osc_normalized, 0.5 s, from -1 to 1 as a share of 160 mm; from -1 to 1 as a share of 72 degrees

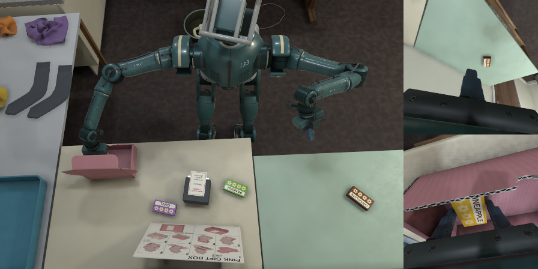R 464 -640 26, 35 2 -94, -7 100 -1, 62. L 431 322 339, 42 28 -87, -55 83 0, 0. Base. Camera 888 -28 1512, -36 -7 -93, -4 100 -5

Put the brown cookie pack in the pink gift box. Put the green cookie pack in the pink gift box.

[-0.070, 0.000, 0.393, 0.000, 0.000, 0.003, -0.12, 0.171, 0.304, -0.289, 0.020, -0.018, 0.042, 0.22, 0.000, 0.000, 0.000]
